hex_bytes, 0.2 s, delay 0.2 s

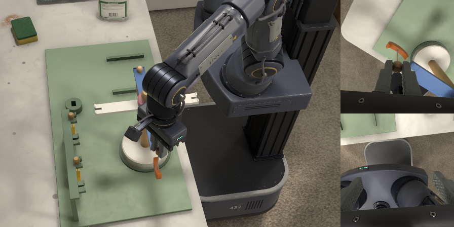R 64 885 1269, 0 100 0, -18 0 98, 110. L 40 978 665, 0 100 1, -67 0 74, 15. Camera 1216, 5 78 62, 100 -7 0

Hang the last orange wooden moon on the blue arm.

8008008008008008000007C587481881C7FB81DFFF
